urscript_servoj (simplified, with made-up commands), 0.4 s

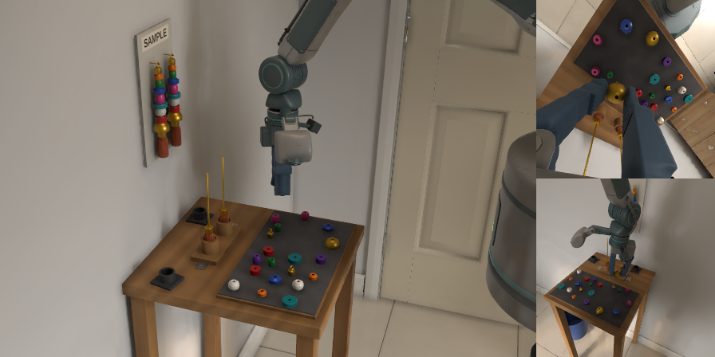R joints -4 57 92 10 35 -43, 603 69 931, -7 9 -99, -62 77 12, 29. Torso joints 364. Base. Camera -44 1178 1609, 47 -76 -45, -85 -53 1
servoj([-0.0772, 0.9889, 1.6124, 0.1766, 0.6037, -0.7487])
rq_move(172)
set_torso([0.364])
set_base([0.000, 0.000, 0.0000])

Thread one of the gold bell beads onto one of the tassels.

servoj([-0.1177, 0.9461, 1.4268, 0.1280, 0.8364, -0.7562])
rq_move(186)
set_base([0.000, 0.000, -0.0001])
